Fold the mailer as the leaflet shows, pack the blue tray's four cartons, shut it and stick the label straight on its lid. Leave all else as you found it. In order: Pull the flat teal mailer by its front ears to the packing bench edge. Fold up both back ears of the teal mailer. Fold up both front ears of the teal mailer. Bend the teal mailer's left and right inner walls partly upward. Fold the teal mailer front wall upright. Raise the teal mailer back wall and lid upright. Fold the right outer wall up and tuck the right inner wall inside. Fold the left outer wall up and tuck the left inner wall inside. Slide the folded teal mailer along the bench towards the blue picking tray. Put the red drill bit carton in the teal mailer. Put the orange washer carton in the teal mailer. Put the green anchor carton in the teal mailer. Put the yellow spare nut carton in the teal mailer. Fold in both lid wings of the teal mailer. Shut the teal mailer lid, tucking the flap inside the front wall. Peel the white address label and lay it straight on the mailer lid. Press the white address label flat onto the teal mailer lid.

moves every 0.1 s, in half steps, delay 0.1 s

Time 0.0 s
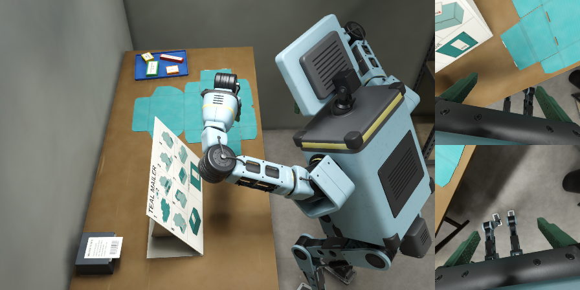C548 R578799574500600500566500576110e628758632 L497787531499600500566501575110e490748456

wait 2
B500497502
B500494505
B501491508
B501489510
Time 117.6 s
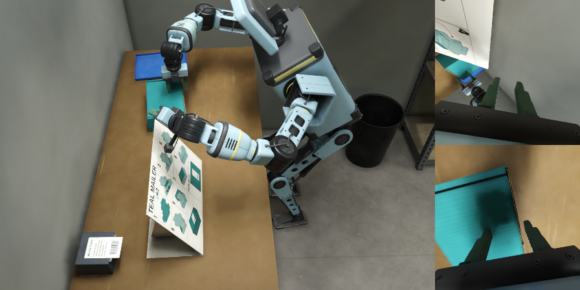C548 R444814619502600500599498512061e476763689 L437751515437535569444418490030e539768482

hold
hold
L496500500
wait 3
R500484502
R502454504
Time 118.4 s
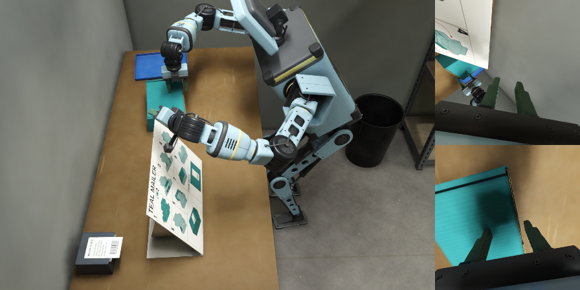C548 R444814619502600500599498512061e476763689 L437751515437535569444418490030e539768482

R512424514498498500500e512454512
R529416531496500504460e519450542
R547432553492502512460
R560460570488502516460 L500500502
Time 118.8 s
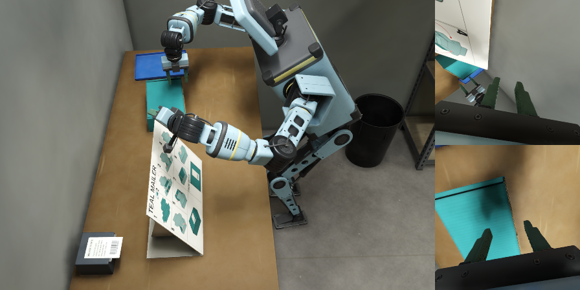C548 R446803621502600499599498513061e478756693 L436751515437535569443418490030e539768482

R568476578486502518460
R570482578486502518472
R570482578486502520500
R568482576486502518500
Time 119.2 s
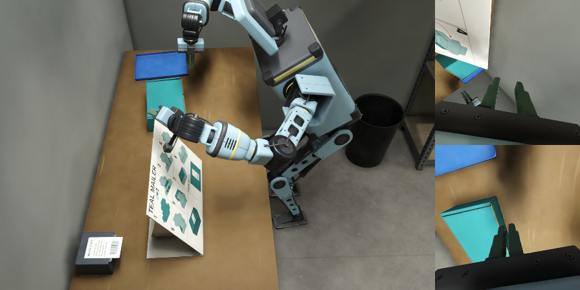C548 R461793638488599489599513510000e486754718 L437751515437535569444418490030e539768482

R556486561490502514500
R541492545494502510500
R519496522496500506500
hold
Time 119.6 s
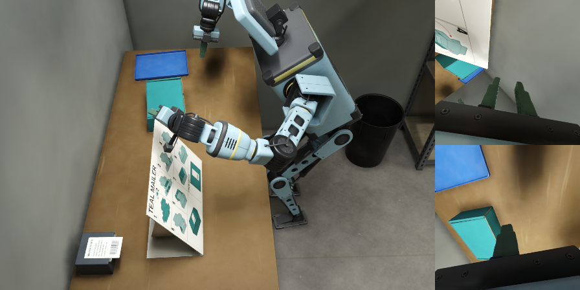C548 R473790651477595481597525507000e498756736 L437751515437535569444418490030e539768482

hold
hold
hold
B500501500
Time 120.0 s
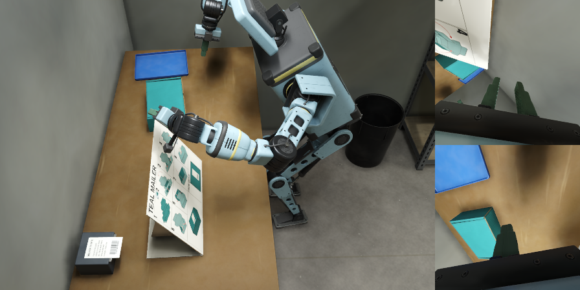C548 R473790652476595480596526507000e499757738 L437751515437535569443418490030e539768482

B500504499
B500506499
B500509499
B500511499
